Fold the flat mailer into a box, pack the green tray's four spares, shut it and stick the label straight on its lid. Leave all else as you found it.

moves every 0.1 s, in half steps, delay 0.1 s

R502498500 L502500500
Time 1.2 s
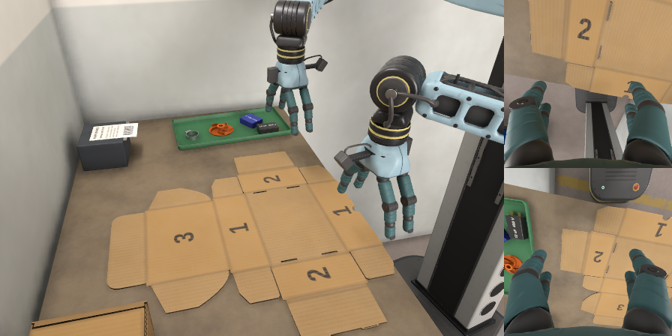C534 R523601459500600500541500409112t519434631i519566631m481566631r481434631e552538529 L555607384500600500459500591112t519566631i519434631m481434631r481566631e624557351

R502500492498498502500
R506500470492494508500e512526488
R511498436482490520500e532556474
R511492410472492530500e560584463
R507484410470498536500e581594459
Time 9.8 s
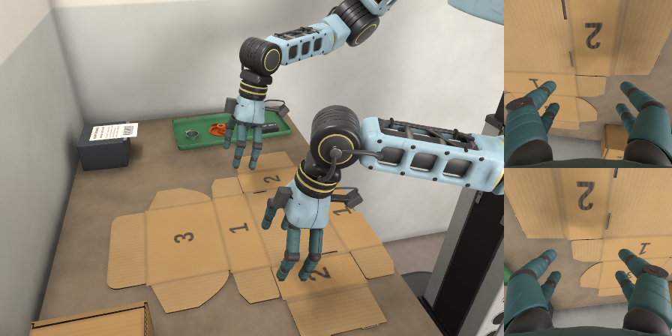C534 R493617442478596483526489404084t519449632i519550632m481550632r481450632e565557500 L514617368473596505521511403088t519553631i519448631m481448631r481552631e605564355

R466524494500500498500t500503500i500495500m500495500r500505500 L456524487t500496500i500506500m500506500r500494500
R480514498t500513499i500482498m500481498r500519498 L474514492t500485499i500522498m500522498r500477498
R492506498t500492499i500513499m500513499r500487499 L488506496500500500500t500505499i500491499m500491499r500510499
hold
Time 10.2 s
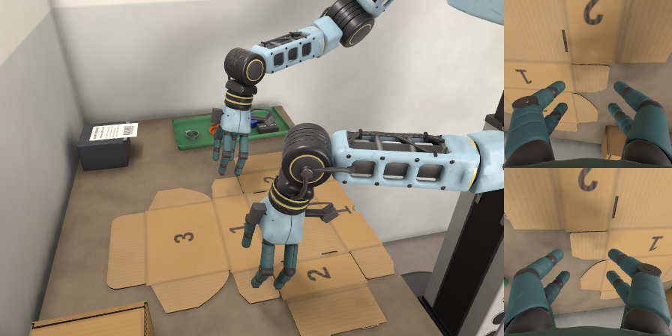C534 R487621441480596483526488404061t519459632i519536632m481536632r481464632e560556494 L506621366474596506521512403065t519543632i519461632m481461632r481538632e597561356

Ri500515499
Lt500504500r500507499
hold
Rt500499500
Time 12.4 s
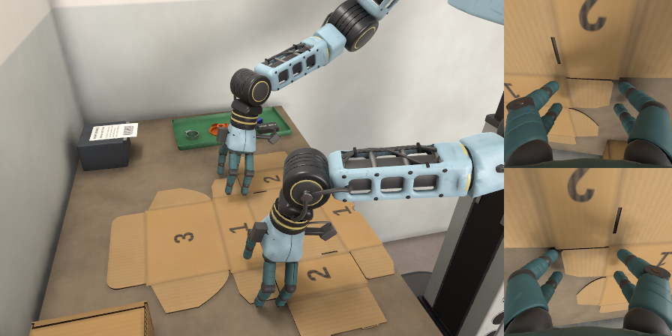C534 R491631439479596483526489404082t518451631i519548631m481548631r481452631e562558491 L508632367474596505520511403082t518550631i519452631m481452631r481548631e597561358

R552502495 L550502499t501498500
R564502495t501502500 L562502495
R566500497 L564502495
R556500497t501503500 L554502495
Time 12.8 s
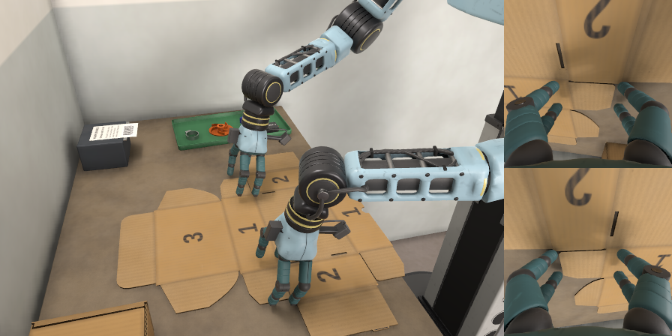C534 R498632438479596483526489404082t518450631i519548631m481548631r481452631e567560494 L514632367474596505520511403080t518549631i519452631m481452631r481548631e604564358

R542500497 L540502498
R524502498
R512500500t500502501 L512502498
R500490502 L504492494t500500501
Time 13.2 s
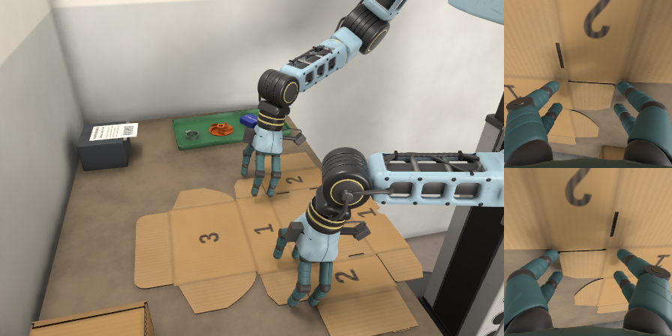C534 R505631437479596483526489404081t519451631i519548631m481548631r481452631e571561497 L521632367474596505520511403080t519548631i519452631m481452631r481548631e611566356

R498476502i500501500m500501500r500499500 L502478494t500499501
R516452482 L518450512498506502500
R543436459504502498500t500498500i500502500m500502500r500498500 L540430532492516502500t500501500r500499500
R567448429508502494500 L563438547484534504500t500495500i500509501m500509501r500490501
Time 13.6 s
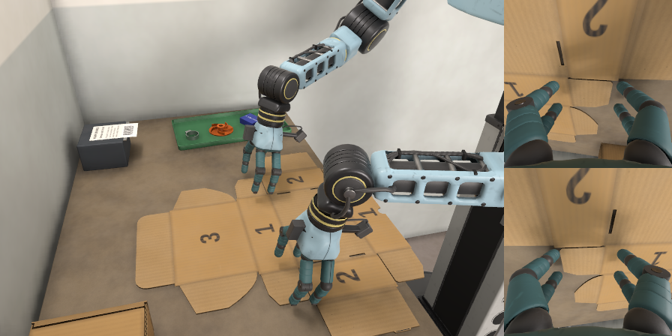C534 R505629437480596483526489404080t519453632i519549631m481548631r481452631e571561499 L522629366474596506520511403079t519548632i519452631m481452631r481548631e612566355

R577470405514502490500t500496500i500502501m500503500r500498500 L579462549476548504500t500497499i500504500m500504500r500496500
R577490391518504488500i500502501r500498500 L587486545472558506500t500497500r500497500
R573504389518504488500i500501500 L589498543470562506500t500493500i500512499m500512499r500488499
R561522409516504490500 L589504541468564506500t500498500i500502500m500502500r500499500e562494471
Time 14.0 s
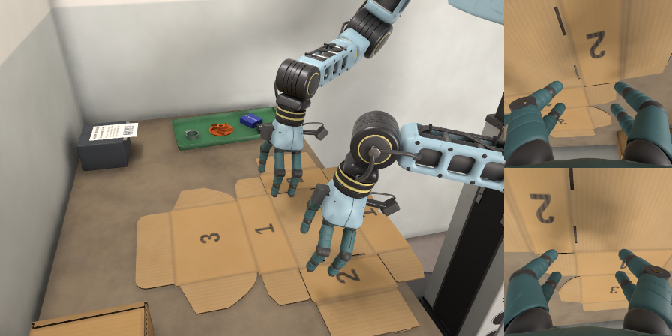C534 R517622424484598489525494403085t519449632i519551631m481551631r481450631e571563491 L533621374472596500498500400071t519544631i519457632m481457632r481543631e621567352

R545540435510502494500 L589504543468564506500t500492499i500511499m500511499r500489499
R526550466 L589504543468564506500t500499500i500498500m500498500r500502500
R514550486 L589502543468562506500i500501500m500501500r500499500
R506542496 L587504543468562506500t500499500i500498500m500498500r500502500
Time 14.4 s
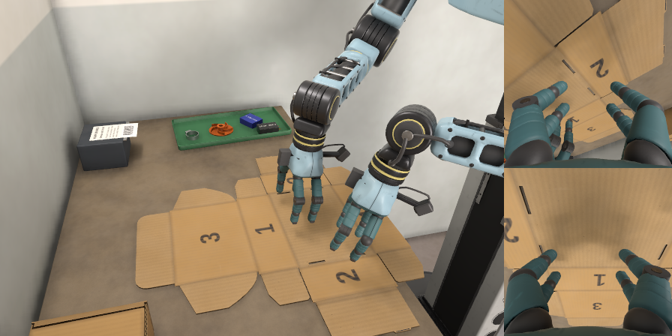C534 R525628411488599497523500403086t519449632i519551631m481551631r481449631e572563478 L547621380467594494463481409058t519538631i519464631m481464631r481536631e632566347

R502532500 L587504541468562506500t500499500i500501500m500501500r500499500
L587504541468562506500t500494499i500508499m500508499r500491499
R502510502500500500500 L588502539468564506500t500496500i500504500m500504500r500496500
Ri500501500 L587504541468564506500t500491499i500513498m500513498r500487498
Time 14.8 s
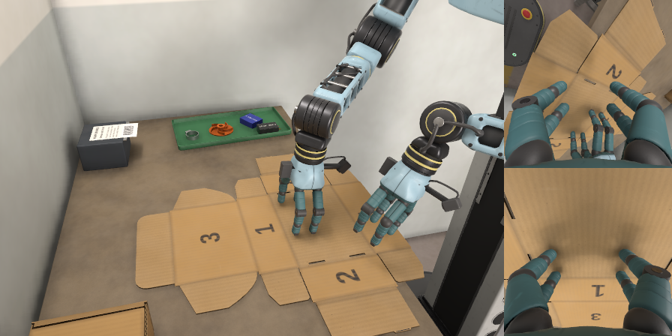C534 R525633411488599497523500403087t519448631i519551631m481551631r481449631e572563475 L561622387461591489435464433057t519537631i519464631m481464631r481536631e638563341

L586510539470562506500t500498500i500501500m500501500r500500501
Rt500501500 L576530535472554508500
L562552529476544508500i500496501m500496501r500504501
L538562518484530508500
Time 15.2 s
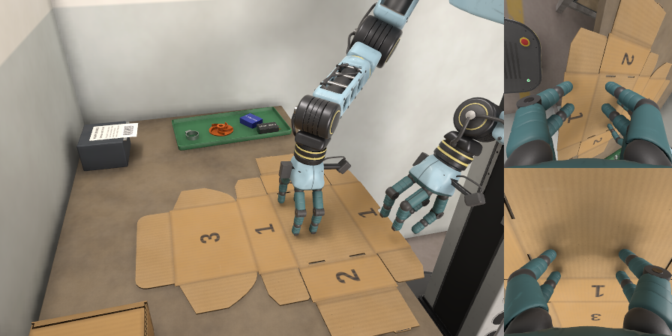C534 R525633411488599498523500403087t519448631i519551631m481551631r481449631e572563475 L575623393453588488419452466045t519532631i519470631m481470631r481530631e642561338

Rt499501500 L518556510492516506500
L506536504
Ri500502501
L500506500500500500500
